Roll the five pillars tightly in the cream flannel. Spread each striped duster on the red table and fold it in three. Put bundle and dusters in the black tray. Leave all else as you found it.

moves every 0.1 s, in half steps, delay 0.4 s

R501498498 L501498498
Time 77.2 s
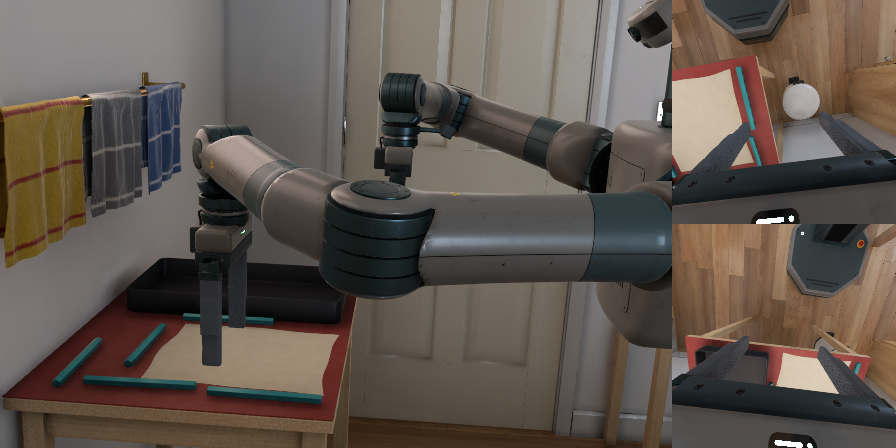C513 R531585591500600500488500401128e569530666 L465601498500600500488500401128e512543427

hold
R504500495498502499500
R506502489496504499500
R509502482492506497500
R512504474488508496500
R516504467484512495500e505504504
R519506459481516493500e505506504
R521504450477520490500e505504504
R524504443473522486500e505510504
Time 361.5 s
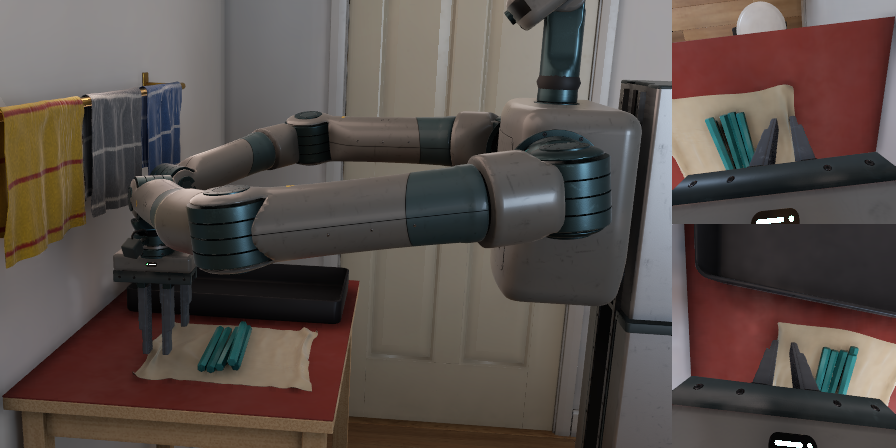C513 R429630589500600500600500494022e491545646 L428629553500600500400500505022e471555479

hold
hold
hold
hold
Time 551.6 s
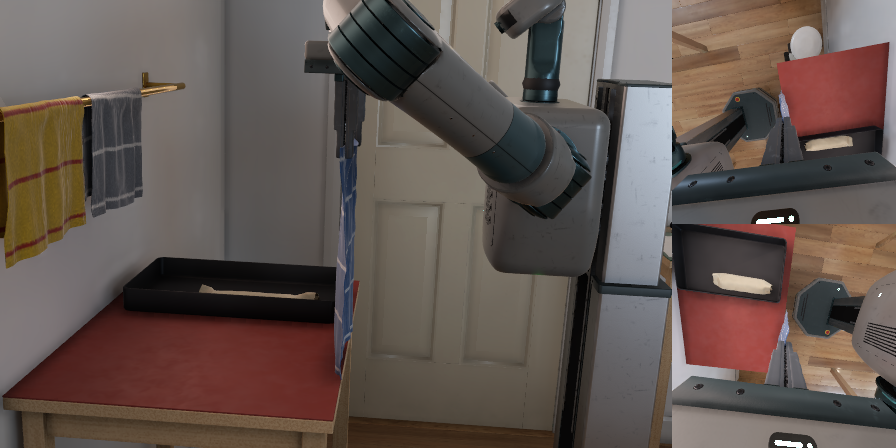C513 R510541585501600500599499489002e520470669 L506541546500600500401500512002e514497466

R489522504 L490520503
R484530505 L485528503
R476538504 L476538504
R469544504 L471542505
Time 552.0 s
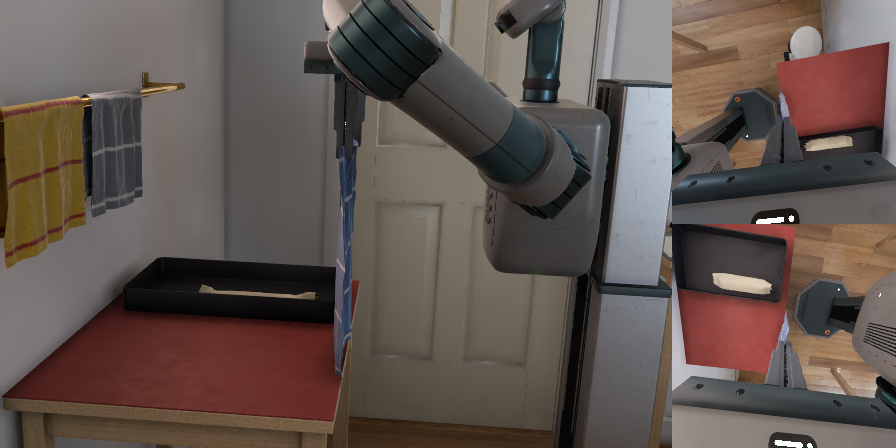C513 R510541585501600500599499489002e520470669 L505541546500600500401500512002e514497466

R462548506 L462548506
R454550507e474532500 L454550507
R448552508 L448552508
R444552507 L443552509e478530506
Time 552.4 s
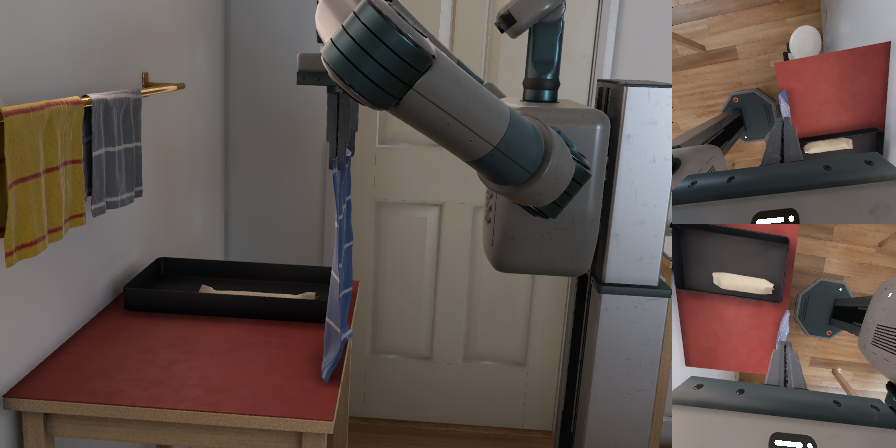C513 R506548585501600500599499489002e516474669 L501548547501600499401501512002e512501466

R441554508 L440552509
R440556509 L438556508
R437558509 L437558509
R437560509 L437560509
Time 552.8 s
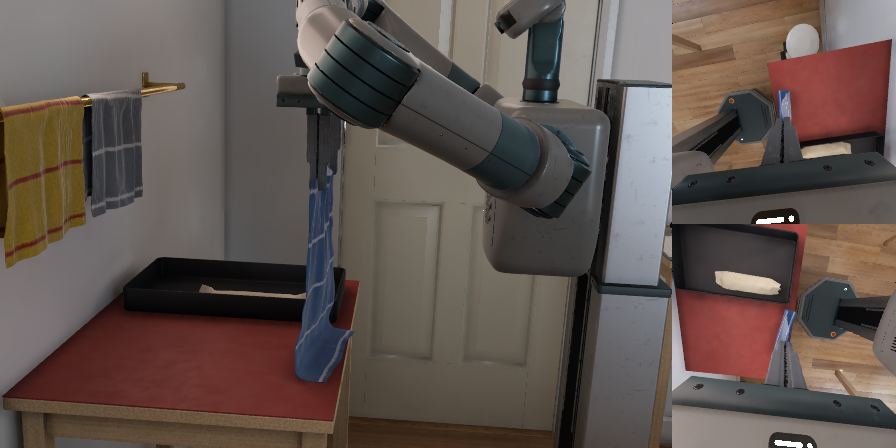C513 R499555586501600500599499489002e513478670 L494555548501600499401501512002e509505467

R434562510e471548495 L434562510
R434566510500500503500 L434564510500500503500
R431566510 L433566509
R431568510499500504500 L431568510e474534520
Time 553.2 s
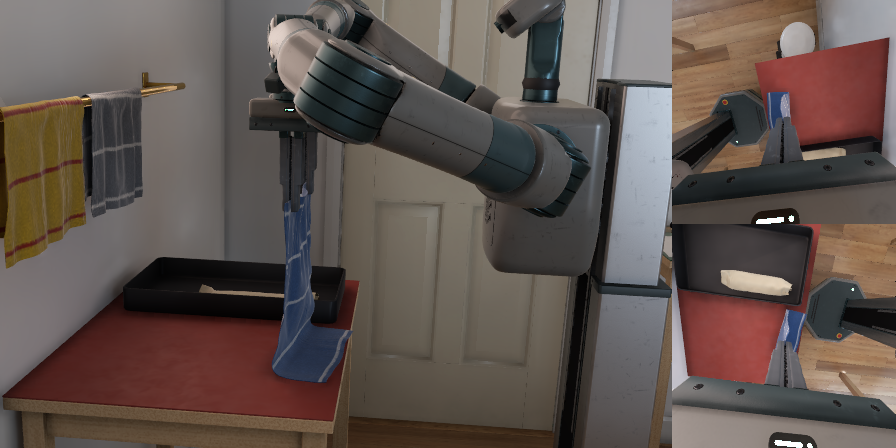C513 R487566587501600500599499489002e506487669 L482566549501600499401501512002e504512469

R429570511 L430568509500500503500
R429570511499500504500 L429570511501500506500
R429572511e474554485 L427570509
R430570509501500506500 L427570509
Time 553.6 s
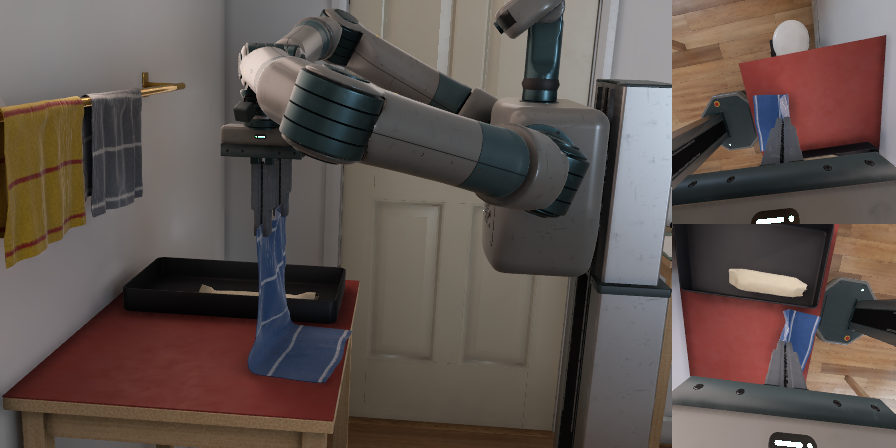C513 R477576589501600500599499489002e503493668 L472576550500600500401500512002e501517471

R430570509 L429568511
R430570509 L430568509501500506500
R429570511499500504500 L430568509
R429568511501500506500 L429568511501500506500
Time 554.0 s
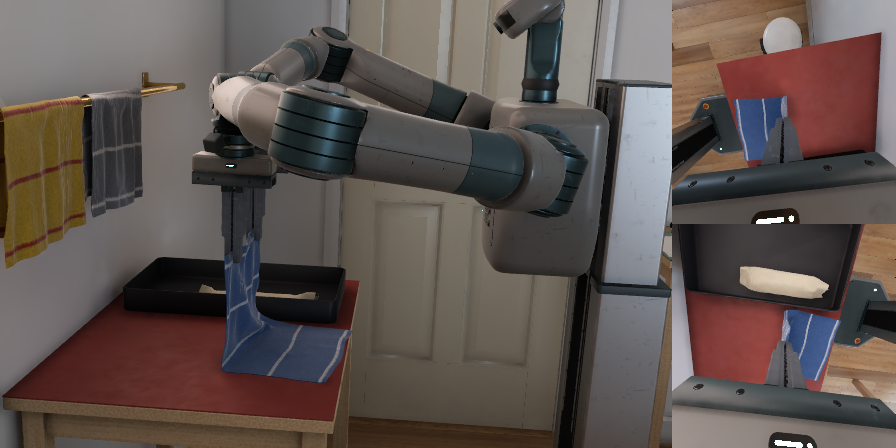C513 R464588590499600500599501489002e498502667 L460588552499600500401499512002e497523474

R427570509501500506500e482560474 L426570511501500506500
R427570509501500506500e483562469 L426570511499500507500
R426570511501500506500e484564468 L426570511
R427568509499500507500e484566465 L427568509499500507500
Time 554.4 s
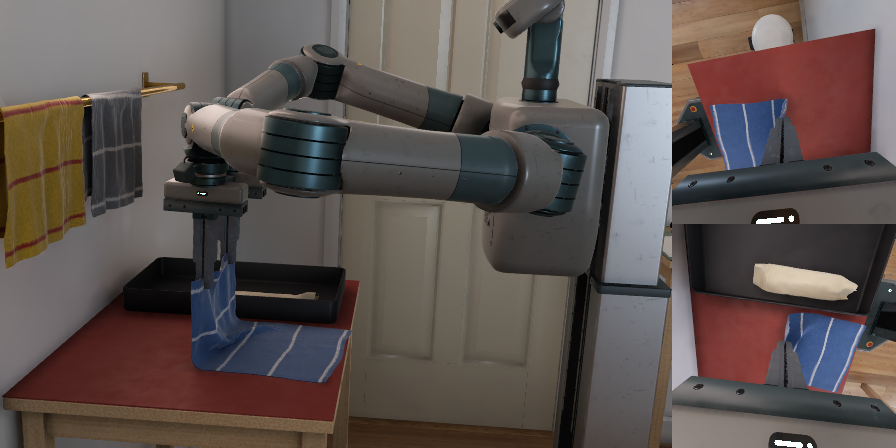C513 R452600591498600500599502489002e495511665 L447600553497600500401497512002e492529479

R430566509499500507500 L430566509
R435564508499500507500 L435562508501500508500
R443558509501500508500 L443556509e482532537
R450552509 L450552509501500508500
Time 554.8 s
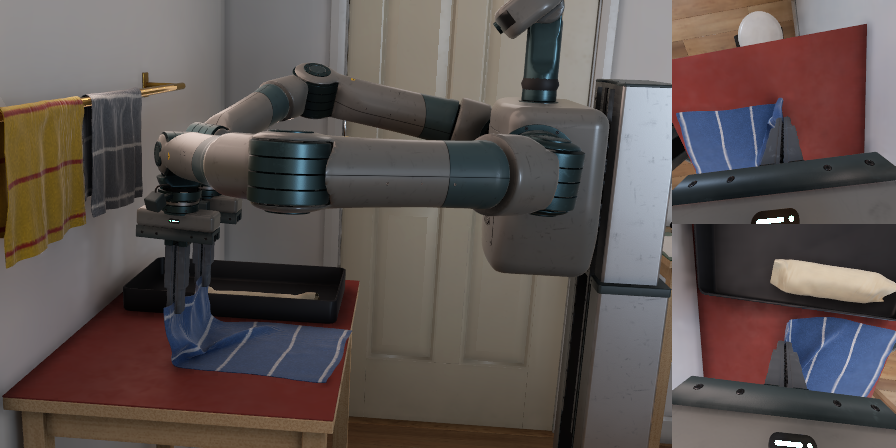C513 R440612593495600501599505489002e492521660 L435612555495600500401495512002e488536484

R458546505499500507500 L457544507
R464540505499500507500 L462540506499500507500
R471534505 L471534505501500506500
R478528506501500506500 L478526503501500506500
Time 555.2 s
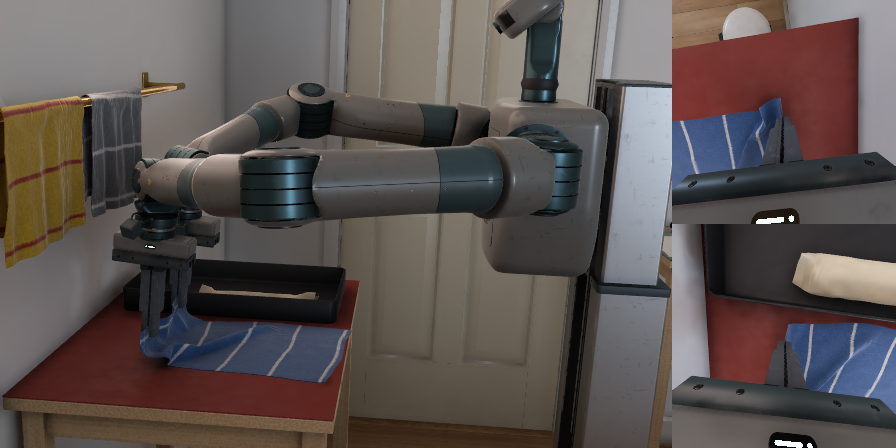C513 R429623594492600501599508489002e490531655 L424623556492600501401492512002e485542491

R485520503 L485518503501500506500
R490512503 L490512503
R496506502500500503500 L496506502500500503500
hold
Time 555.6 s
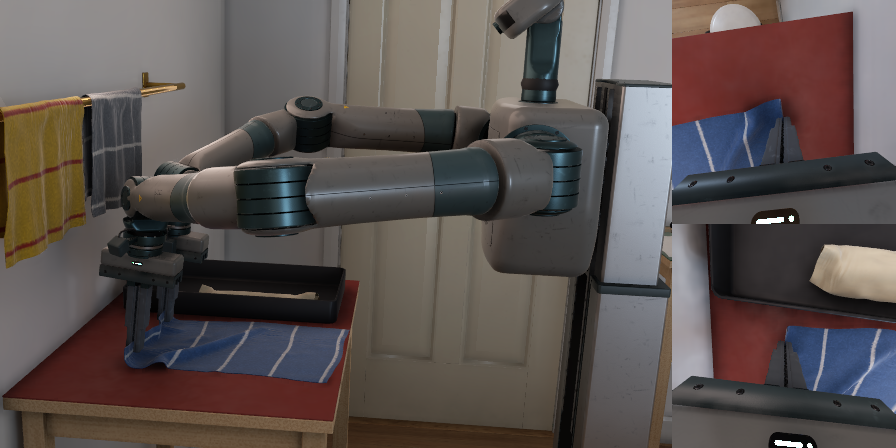C513 R422630595489599501599511489002e489538652 L417630556489599501401489512002e483546495

hold
hold
hold
hold
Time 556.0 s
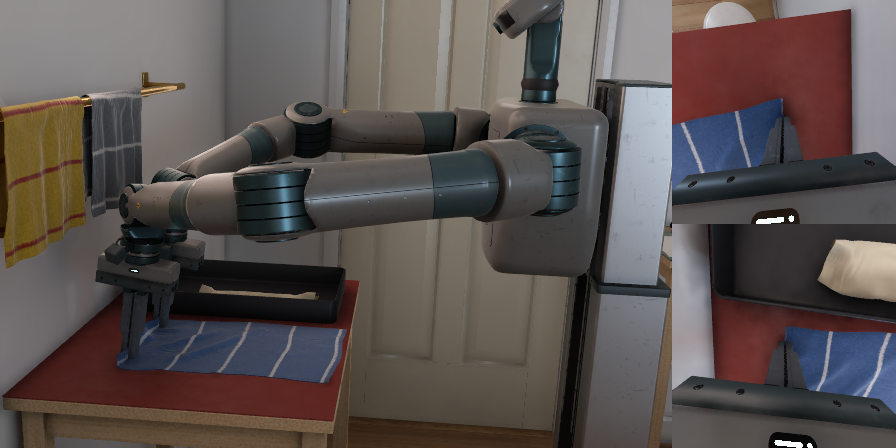C513 R420632595487599501599513489002e489541650 L415632557487599501402487512002e483548496

R502496507 L504498505
R504494511500500503500 L504498508
R503496515 L503498510
R503498515499500502510 L503498510500500500510
R499498512500500500507 L499498507500500500507
R495498506500500500503 L496498505502500501506
